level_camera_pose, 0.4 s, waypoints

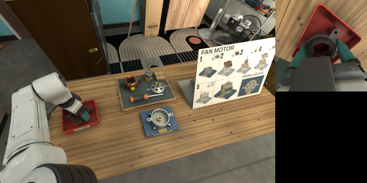R -284 543 238, 0 100 0, 90 0 -44, 84. Base. Head -12 56. Camera 577, 0 83 56, 100 0 0
R429636310500600500590500456084 B500500500 E500500

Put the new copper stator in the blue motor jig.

R429635309500600500589500455094
